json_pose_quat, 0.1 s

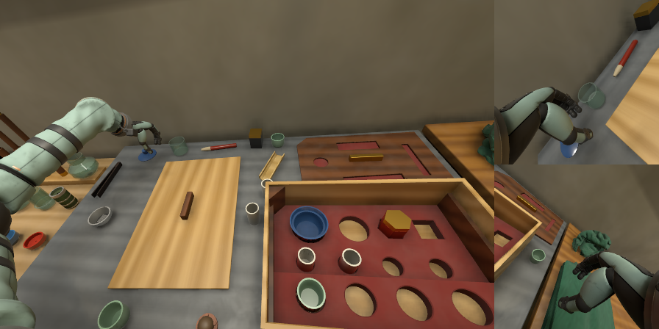R 520 -361 173, 0 -1 -100, 100 0 0, 46, tips 13 10 104, 18 69 105, 3 69 105. L 570 588 82, 0 -1 -100, -98 -19 0, 32, tips 13 -17 105, 17 -62 105, 3 -62 105. Base. Head 25 28. Camera 234 40 464, 62 38 -69, 41 -90 -13
{"right": {"position": [0.520, -0.361, 0.173], "rotation": [0.002, 0.706, 0.708, -0.003], "gripper": 0.046, "thumb": [0.013, 0.010, 0.104], "index": [0.018, 0.069, 0.105], "middle": [0.003, 0.069, 0.105]}, "left": {"position": [0.570, 0.588, 0.082], "rotation": [0.005, 0.772, -0.636, 0.004], "gripper": 0.032, "thumb": [0.013, -0.017, 0.105], "index": [0.017, -0.062, 0.105], "middle": [0.003, -0.062, 0.105]}, "base": [0.000, 0.000, 0.000], "head": [0.445, 0.486]}

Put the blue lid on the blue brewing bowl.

{"left": {"position": [0.579, 0.639, 0.068], "rotation": [0.004, 0.796, -0.605, 0.000], "gripper": 0.033, "index": [0.017, -0.061, 0.105], "middle": [0.003, -0.061, 0.105]}}
